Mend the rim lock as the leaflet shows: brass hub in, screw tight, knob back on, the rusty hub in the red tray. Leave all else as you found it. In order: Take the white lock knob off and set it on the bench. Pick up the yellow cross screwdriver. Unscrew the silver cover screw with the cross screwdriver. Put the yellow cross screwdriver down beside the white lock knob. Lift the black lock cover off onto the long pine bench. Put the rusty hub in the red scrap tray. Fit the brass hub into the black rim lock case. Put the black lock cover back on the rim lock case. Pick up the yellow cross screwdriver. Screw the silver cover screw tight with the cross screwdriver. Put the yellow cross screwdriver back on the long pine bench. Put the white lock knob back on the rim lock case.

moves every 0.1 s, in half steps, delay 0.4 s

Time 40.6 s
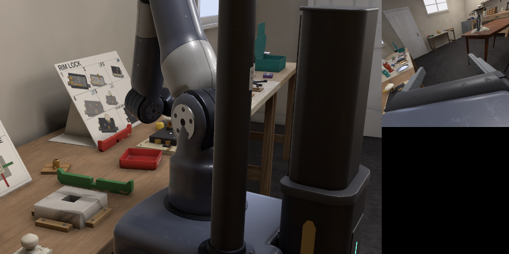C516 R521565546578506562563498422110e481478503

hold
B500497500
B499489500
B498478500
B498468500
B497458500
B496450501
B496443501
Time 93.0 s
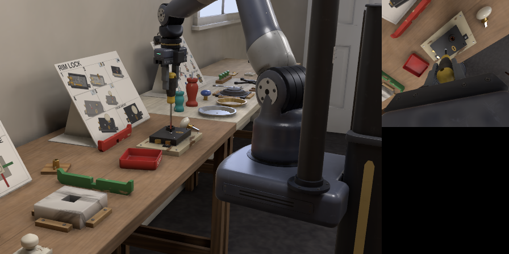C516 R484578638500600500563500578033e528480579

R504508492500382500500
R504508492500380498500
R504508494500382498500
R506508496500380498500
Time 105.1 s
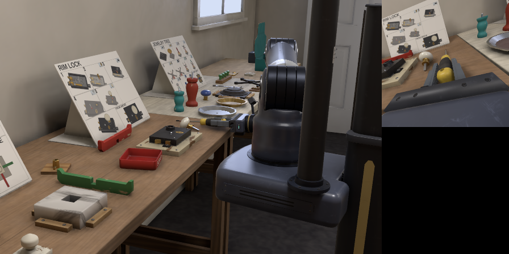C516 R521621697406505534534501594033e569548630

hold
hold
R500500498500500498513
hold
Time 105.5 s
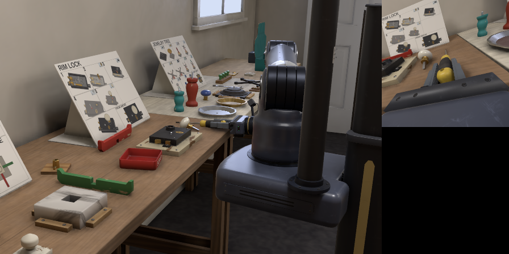C516 R521622697406505534534501594033e569550630

hold
hold
hold
hold
R500470498
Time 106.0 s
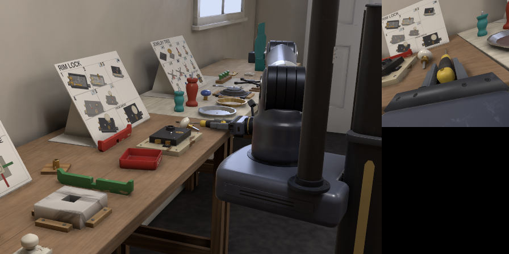C516 R521622697406505534534500594044e569549630

R498440496500500498500
R490424474498494488500
R477422448496486476500
R467434426496480468500
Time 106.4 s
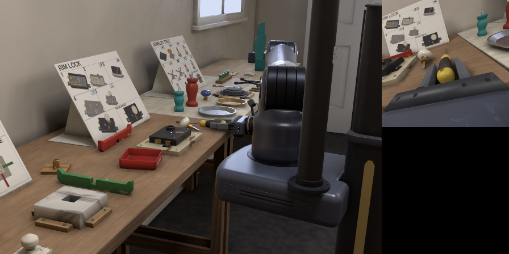C516 R521620697406505534534500594046e569547630

R459450411494478466500
R451464401494478464500
R447474397496476464500
R445486397496476464500
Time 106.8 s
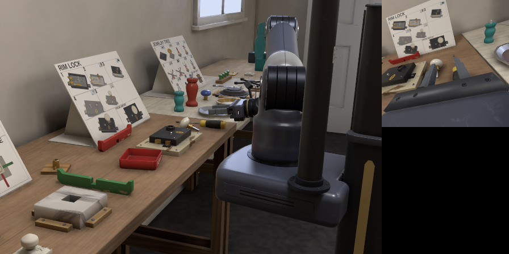C516 R518606690406517528528498596046e568530626

R441496401494478464500
R437510415494480466500
R435520431496482470500
R447524459498488480500
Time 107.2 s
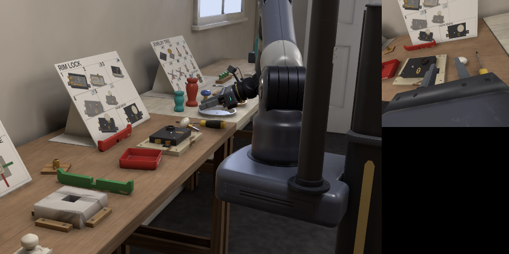C516 R508599669410542512512497599046e560507616

R464524480498494490500
R484514494
R494504498500498500500
hold
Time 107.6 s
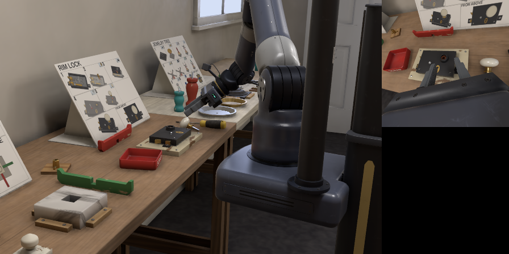C516 R493603651422563498497500600046e546496606

hold
R480522498
R458546497498500500500
R454548499
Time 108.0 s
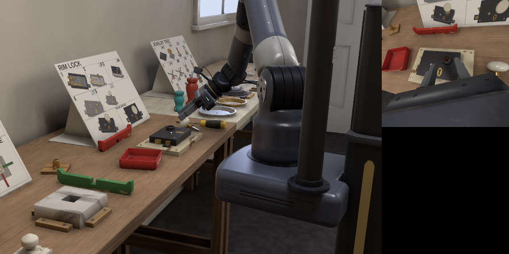C516 R491605651423564497496500600046e544497607

R466536498
R482518498
hold
hold
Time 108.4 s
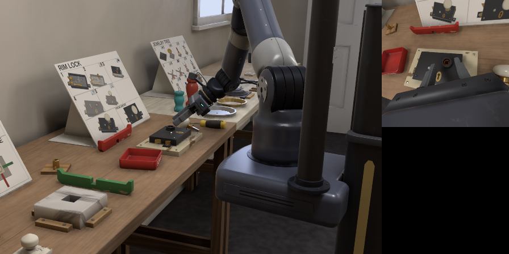C516 R485611651423564496496501600046e541501610

R500500498500500500460
R500500498500500500460
R500500498500500500460
R500500498500500500463
hold
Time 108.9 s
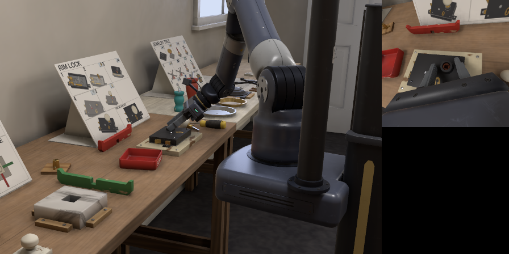C516 R481615651423564496496501600046e537505612

hold
hold
hold
hold
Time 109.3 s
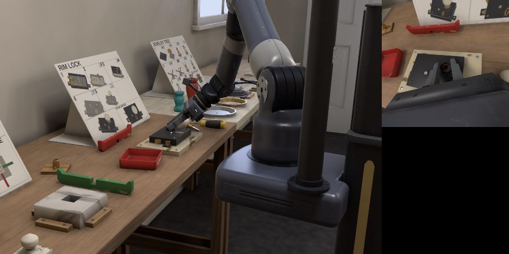C516 R481615651423564496496501600028e537505612

hold
R500472498
R494446500500500498500
R466442510498500492500
R436460521496500486500
R414492529494500482500
R410524531494500482500
R420548527496500484500
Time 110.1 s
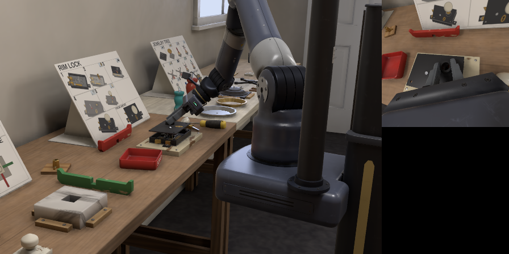C516 R480608651424565496496501600028e538501609

R434558523496500488500
R460556513498502492500
R486546504
R500524500500500500500
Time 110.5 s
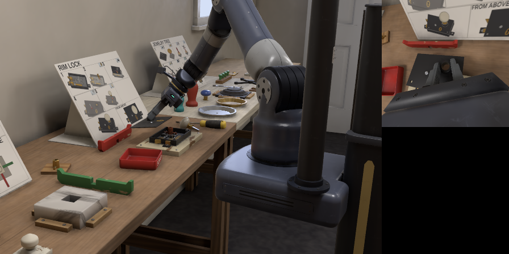C516 R460611658435576492495506600028e524507609

R502506500
hold
hold
R502498498
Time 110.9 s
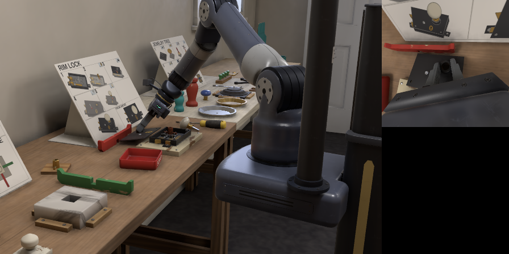C516 R455621660438578492496507600028e519516612

R502502498
R502504498
R502504500498500500500
R502502500
R502504498
R502504498
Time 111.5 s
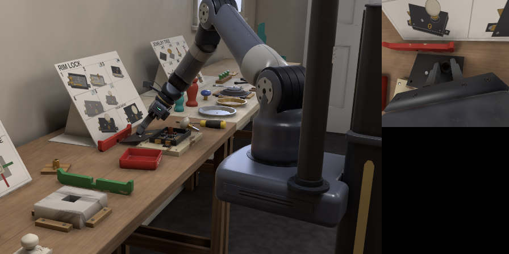C516 R455622660438578492496507600028e519517612

R502496498500500500500
hold
hold
hold
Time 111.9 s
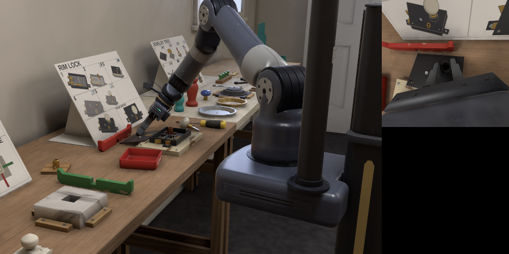C516 R455623660438578490496509600028e519518613

R500496498502500500500
hold
R502498498502500500518
R502500498
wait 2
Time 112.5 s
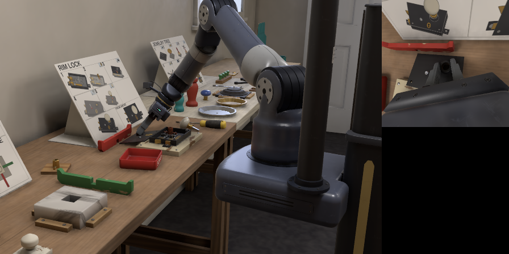C516 R455623660438578491496508600028e519517612

hold
hold
R502470498500502500486
R508442498502504502500
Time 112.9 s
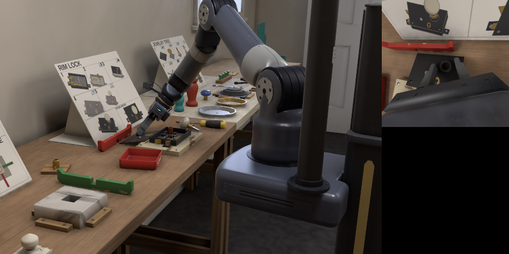C516 R455623660438578491496508600046e519517612

R534428490504510504500
R564432479504516508500
R584442471506520510500
R594454467506522510500
R598470465506524512500
R600482467506526512500
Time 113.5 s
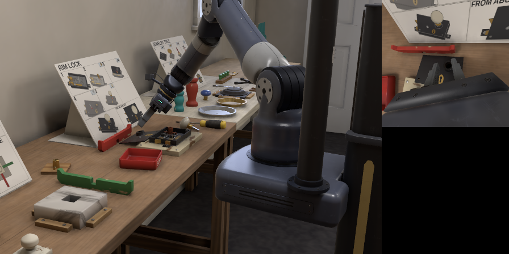C516 R458613659437577495500507600032e522508608

R586498471506526512500
R564514479506524512500
R526524492504516508500
R494526502502508504500
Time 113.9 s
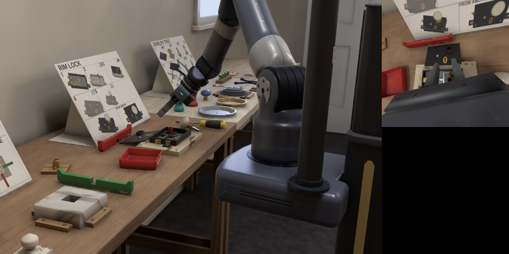C516 R480603651430571512519502598032e538491599

R486516504
hold
hold
hold
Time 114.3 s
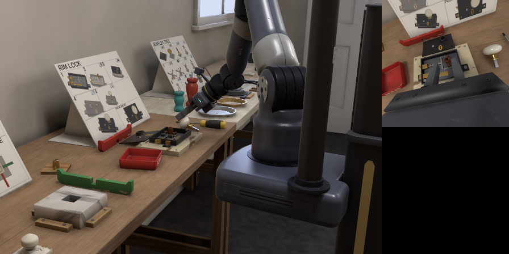C516 R491605648428565525533500594032e541490600

R482520506
R464542512
R462546513
R472532508
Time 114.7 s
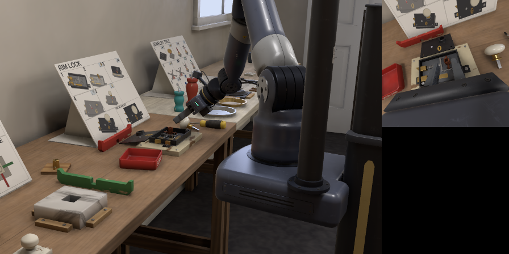C516 R489607649428564526534500594032e540492601

R486516504
hold
hold
R502498500500500500468
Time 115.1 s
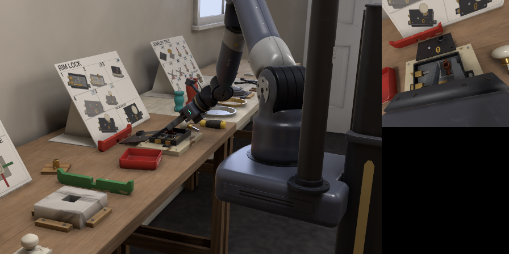C516 R482616651428565526534500594032e534500607

hold
hold
R500500498
hold
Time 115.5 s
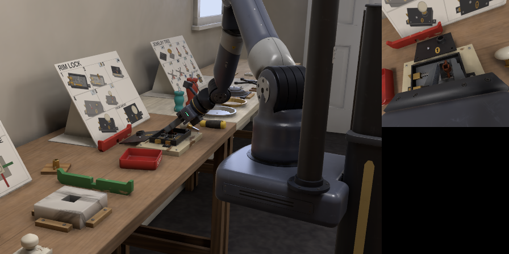C516 R481616652428565526534500594032e533500607

hold
R500470498
R498442492
R489432462500492500500
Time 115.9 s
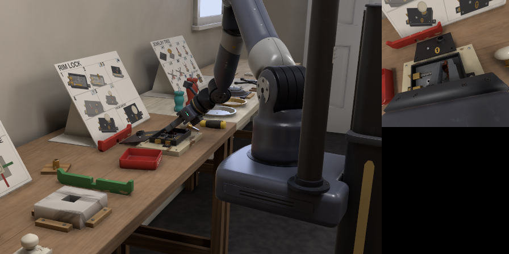C516 R481616652428564526534500594017e533500607

R479444426500486500500
R473468400500484502500
R469494390500484502500
R466508388500484500500
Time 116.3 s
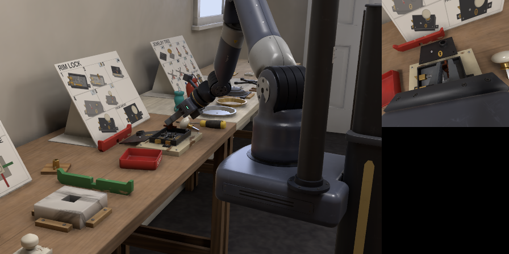C516 R480607649428565524532500595017e535493600

R466512386500484500500
R468516386498486500500
R468516388498488500500
R471512396500488502500
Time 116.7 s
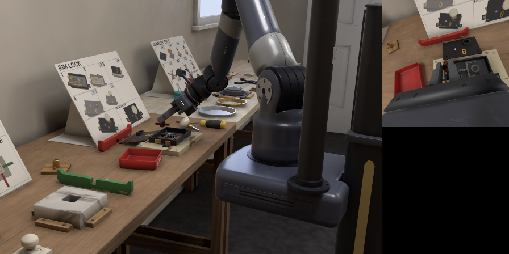C516 R475604629425564517522500597017e532488593

R475510408500490502500
R483504434
R489500458500496500500
R496500480
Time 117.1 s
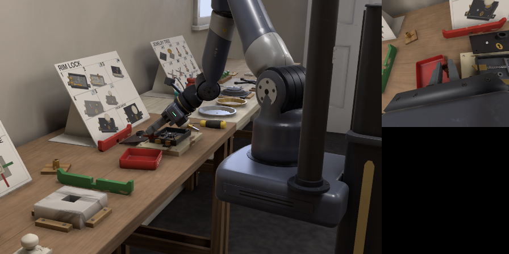C516 R467607602424564509512500599017e521487585

hold
hold
hold
R502498500
